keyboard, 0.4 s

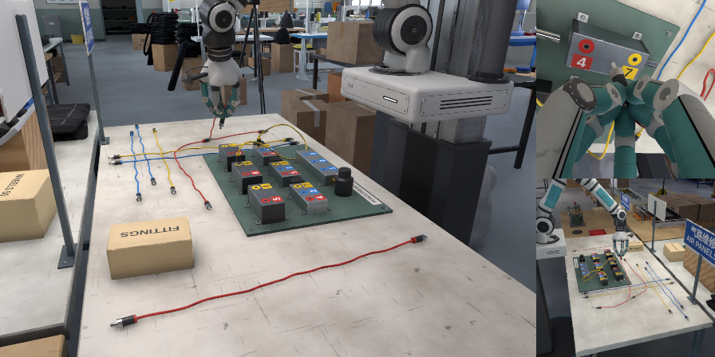R -121 268 1102, -2 96 27, 23 -26 94, 7, tips 0 -12 147, 12 -4 147, 7 8 147, -7 9 147, -11 -4 147. Base. Camera 437, 0 39 92, 100 0 0

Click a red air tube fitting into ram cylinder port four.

> d17 f47 s10 i2 q3 l3 x7 middle 0 0 -1
